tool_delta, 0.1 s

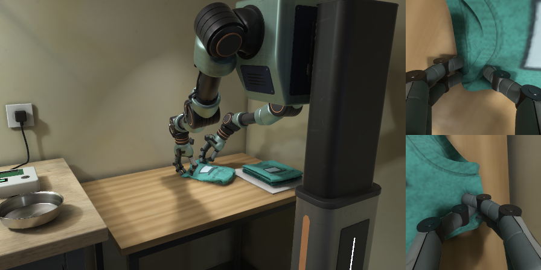R 5 483 1449, -57 82 9, -47 -42 77, 0, tips 0 -2 144, 12 -6 143, -12 7 148. L -66 500 1335, 11 97 20, 86 1 -51, 24, tips 0 21 145, 12 -19 147, -12 -21 146. Base. Camera 520, 0 24 97, 100 -1 0

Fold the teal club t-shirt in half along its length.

R500500500t500511495i500496498m500486494 L499504501500500500492t500496500i500505500m500503500 B500500500
